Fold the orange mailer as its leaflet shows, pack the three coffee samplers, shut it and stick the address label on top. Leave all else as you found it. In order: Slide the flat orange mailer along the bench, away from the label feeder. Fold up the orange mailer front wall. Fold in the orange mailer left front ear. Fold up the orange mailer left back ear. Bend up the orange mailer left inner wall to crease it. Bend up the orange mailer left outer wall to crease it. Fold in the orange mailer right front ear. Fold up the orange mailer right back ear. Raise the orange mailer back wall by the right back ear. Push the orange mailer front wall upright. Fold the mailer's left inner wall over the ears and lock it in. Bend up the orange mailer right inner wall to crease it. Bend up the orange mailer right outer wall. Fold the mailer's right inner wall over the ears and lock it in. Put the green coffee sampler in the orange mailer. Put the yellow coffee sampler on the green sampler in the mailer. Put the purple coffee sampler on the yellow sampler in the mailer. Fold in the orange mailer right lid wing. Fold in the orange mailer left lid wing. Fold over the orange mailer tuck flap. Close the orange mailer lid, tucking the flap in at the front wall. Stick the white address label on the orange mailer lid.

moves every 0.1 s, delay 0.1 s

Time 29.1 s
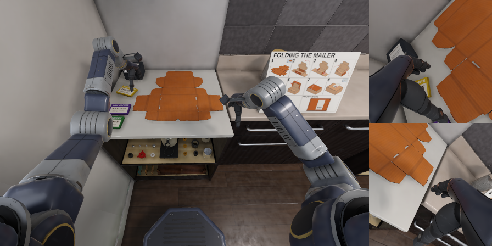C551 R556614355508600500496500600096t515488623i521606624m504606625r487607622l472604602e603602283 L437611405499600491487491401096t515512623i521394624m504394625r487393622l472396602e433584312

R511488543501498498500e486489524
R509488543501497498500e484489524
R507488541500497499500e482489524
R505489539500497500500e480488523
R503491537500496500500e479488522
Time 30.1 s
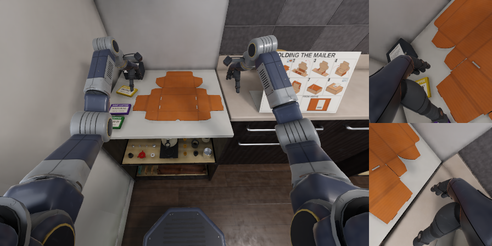C551 R561606397509600498482504598096t515488623i521606624m504606625r487607622l472604602e583588307 L437611405499600491487491401096t515512623i521394624m504394625r487393622l472396602e433585311

R485504515498494503500e478489512
R484506512498494503500e479490510
R485506508498495502500e481492508
R485506506499495502500e484493506
R486505504499496502500e487493505
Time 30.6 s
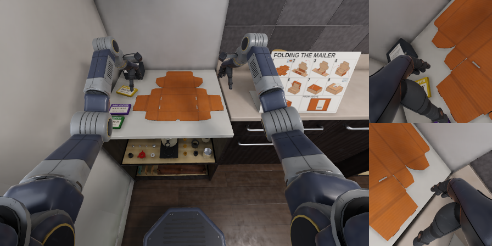C551 R553608405505600493471508595096t515488623i521606624m504606625r487607622l472604602e572583313 L437611405499600491487491401096t515512623i521394624m504394625r487393622l472396602e433585311

R489504502499497501500e489494504
R493503500e492497503
R496501499500499501500
hold
hold
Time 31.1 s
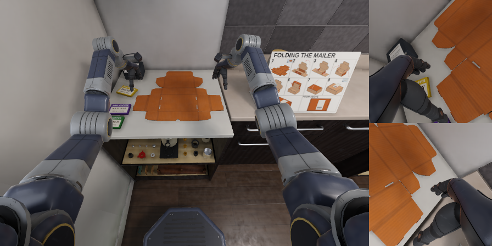C551 R547611407503600492466509593096t515488623i521606624m504606625r487607622l472604602e567581315 L437611405499600491487491401096t515512623i521394624m504394625r487393622l472396602e433585311

hold
hold
hold
R501499497
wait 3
R499519502t500505501i500496501m500495500r500495500l500497502 L500519502t500496501i500504501m500505500r500505500l500503502
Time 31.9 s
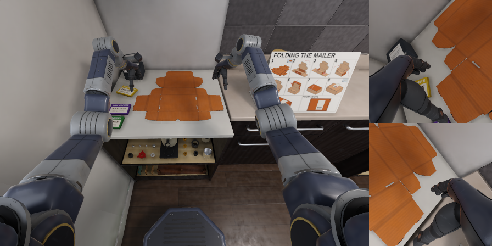C551 R547611407503600492465508593096t515488623i521606624m504606625r487607622l472604602e568582314 L437611405499600491487491401096t515512623i521394624m504394625r487393622l472396602e433585311

R499538505500500499500 L500538505
R499547506i500496501m500495500r500495500l500497502 L500547507i500504501m500505500r500505500l500503502
R500543506t500507501i500496501m500499500 L500542507t500494501i500503501m500500501
R500525503t500501500i500499500m500499500 L500526502t500499500i500501500m500501500
R500507499t500499500
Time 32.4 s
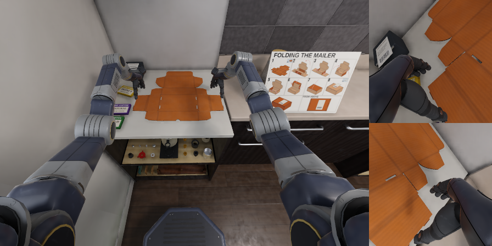C552 R547629410504600491466509593092t515494624i521600626m504601625r488601622l472601604e564585314 L436629408499600491487491401093t515507624i521399626m504399625r488399622l472399604e435588310

L500499498501499501500
L500498498
L501499498500500500500
R500501499 L500501498
R501507498 L501508498
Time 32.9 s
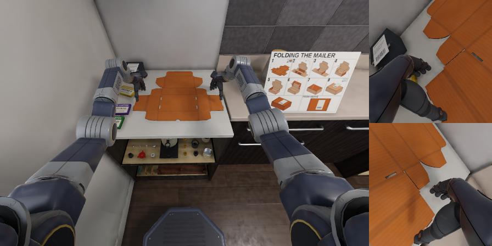C551 R547632410504600492466509593092t515493624i521600625m504601625r488601622l472601604e564586314 L436631409498600491487491401092t515507624i521400625m504400625r488399622l472399604e435589310

R501514497 L501515498
R501515494 L501515496
R500510491 L501510491
R501505480 L500504479
R501501469 L500503467
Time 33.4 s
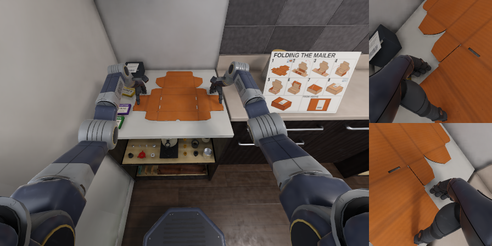C551 R547638408503600492466509593092t515493624i521600625m504601625r488601622l472601604e565591312 L437637407499600492487492401093t515507624i521400625m504399625r488399622l472399604e435593308

R501501464499499500500 L501502462
R501501464m500499500 L501502462
R501501465 L501502463m500502500
R501501465i500498500 L501502463i500502500
R500501465i500498501e509520479 L500502463498499500500m500503501
